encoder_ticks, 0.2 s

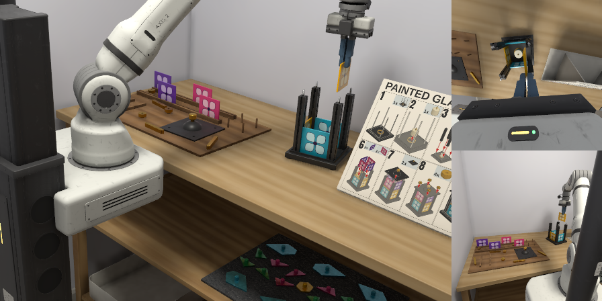R joints 27 35 66 0 78 -40, 622 -290 282, 0 0 -100, 23 -97 0, 3. Torso joints 508. Base. Camera -669 -1005 626, 70 60 -39, 67 -74 6
2359,2449,2803,2049,2940,1587,3,508,0,0,2048

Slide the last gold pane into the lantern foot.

2364,2457,2798,2049,2938,1582,0,508,0,0,2048
